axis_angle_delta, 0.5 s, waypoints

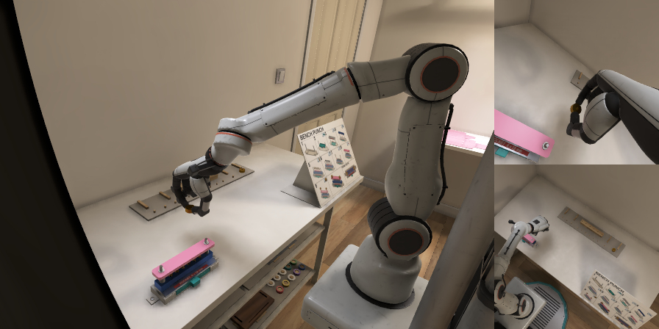R 546 231 929, 1 0 -100, 100 0 1, 10, tips 25 44 154, 25 87 156, 9 64 89, -15 61 80, -31 60 72. Base. Camera -19 693 1406, 57 -71 -41, -76 -65 7

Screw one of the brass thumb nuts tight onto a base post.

position: -5.8 10.8 -1.9; rotation: 0.43 0.80 -0.43 0.7; gripper: 0.0; thumb: 0.0 0.7 -0.3; index: 0.1 -0.6 -0.3; middle: 0.0 0.0 0.1; ring: 0.0 0.1 0.0; little: 0.1 -0.1 0.1
base: 0.0 0.0 0.0
